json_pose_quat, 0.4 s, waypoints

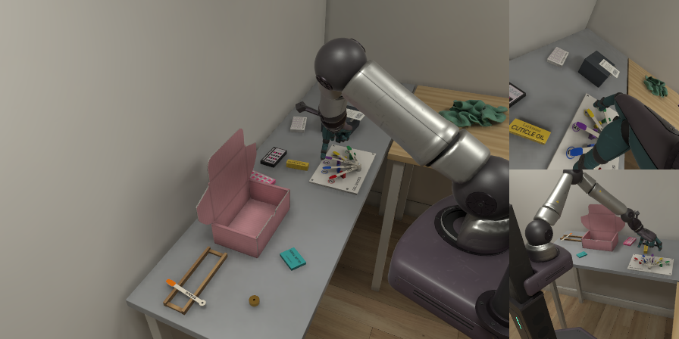R 591 -241 89, 10 3 -99, 32 -95 1, 96, tips 16 -12 123, 23 104 125, 6 106 125, -10 40 66, -22 39 59. Base. Camera -85 689 840, 60 -53 -59, -69 -72 -5
{"arm": {"position": [0.591, -0.241, 0.089], "rotation": [0.005, -0.985, -0.162, -0.053], "gripper": 0.096, "thumb": [0.016, -0.012, 0.123], "index": [0.023, 0.104, 0.125], "middle": [0.006, 0.106, 0.125], "ring": [-0.010, 0.040, 0.066], "little": [-0.022, 0.039, 0.059]}, "base": [0.000, 0.000, 0.000]}

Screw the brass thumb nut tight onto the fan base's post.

{"arm": {"position": [0.564, -0.184, 0.094], "rotation": [0.008, -0.973, -0.223, -0.052], "gripper": 0.063, "thumb": [0.015, 0.010, 0.125], "index": [0.024, 0.084, 0.125], "middle": [0.006, 0.085, 0.126], "little": [-0.021, 0.039, 0.059]}}
